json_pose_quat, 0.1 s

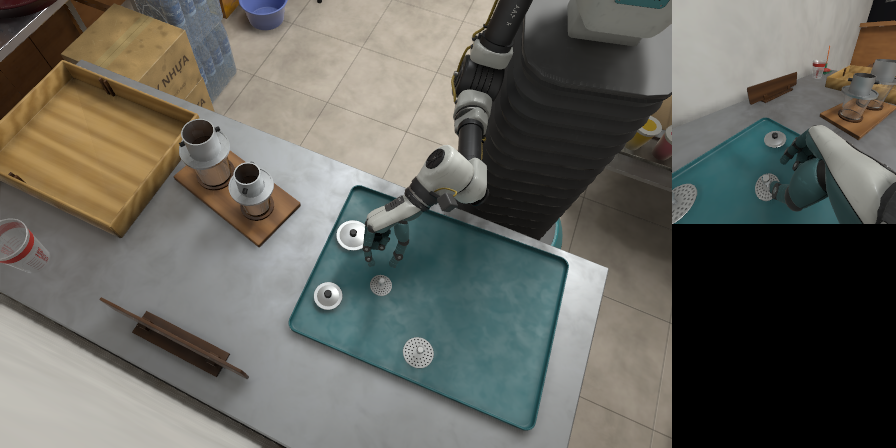R 530 -367 70, 60 7 -80, 19 -98 6, 15, tips 15 25 125, 15 68 126, 6 44 74, -10 40 66, -22 39 60. Base. Camera 902 -380 943, -44 -10 -89, -21 98 0
{"arm": {"position": [0.530, -0.367, 0.070], "rotation": [0.003, -0.942, -0.100, -0.320], "gripper": 0.015, "thumb": [0.015, 0.025, 0.125], "index": [0.015, 0.068, 0.126], "middle": [0.006, 0.044, 0.074], "ring": [-0.010, 0.040, 0.066], "little": [-0.022, 0.039, 0.060]}, "base": [0.000, 0.000, 0.000]}

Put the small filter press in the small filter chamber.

{"arm": {"position": [0.543, -0.363, 0.057], "rotation": [0.004, -0.944, -0.099, -0.315], "middle": [0.006, 0.043, 0.074], "little": [-0.021, 0.039, 0.059]}}
